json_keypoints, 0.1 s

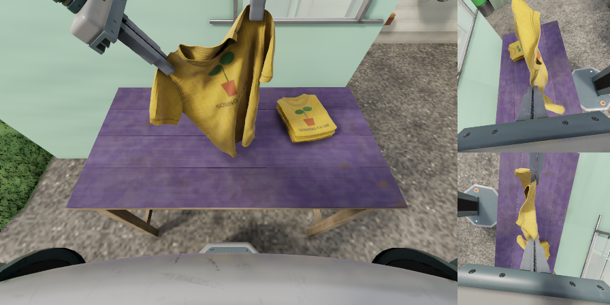R 523 -48 491, 19 0 -98, 98 0 19, 2. L 519 137 382, 16 -53 -83, -99 -5 -15, 3. Base. Head 0 58. Camera 125 1 651, 53 0 -85, 0 -100 0
{"right": {"points": [500.6, -48.2, 609.4, 511.8, -48.5, 489.4, 533.8, -48.5, 493.5]}, "left": {"points": [500.7, 201.2, 481.6, 508.3, 136.7, 380.1, 530.5, 137.8, 383.6]}, "base": [0.0, 0.0, 0.000], "head": [0.000, 1.011]}

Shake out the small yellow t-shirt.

{"right": {"points": [494.0, -43.4, 602.9, 509.4, -43.7, 483.5, 529.0, -43.7, 487.7]}, "left": {"points": [494.0, 201.3, 519.2, 507.4, 157.5, 407.8, 527.0, 158.1, 411.7]}, "base": [0.0, -0.1, 0.000]}
